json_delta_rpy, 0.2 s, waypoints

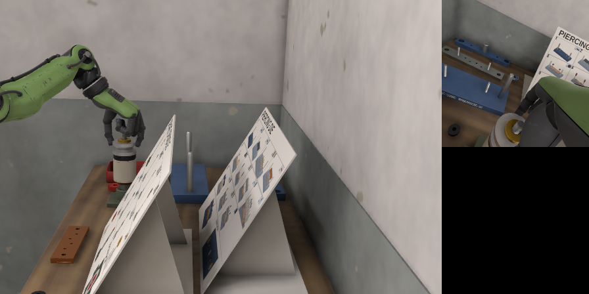R 476 -378 160, 13 8 -99, 49 -87 0, 33, tips 15 13 125, 15 78 125, 7 44 67, -10 41 58. Base. Camera -557 -1371 518, 80 55 -25, 57 -82 3

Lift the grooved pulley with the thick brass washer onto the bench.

{"arm": {"position": {"x": -0.2, "y": 0.8, "z": 0.4}, "rotation": {"roll": -0.1, "pitch": 0.0, "yaw": 0.0}, "grip": 0.19, "thumb": {"thumb_x": 1.3, "thumb_y": 20.8, "thumb_z": -3.0}, "index": {"index_x": 2.3, "index_y": -21.5, "index_z": -4.0}, "middle": {"middle_x": 0.0, "middle_y": 0.0, "middle_z": -2.5}, "ring": {"ring_x": 0.0, "ring_y": 0.5, "ring_z": -1.0}}, "base": {"forward": -0.1, "left": 0.0, "turn_left": 0.0}}
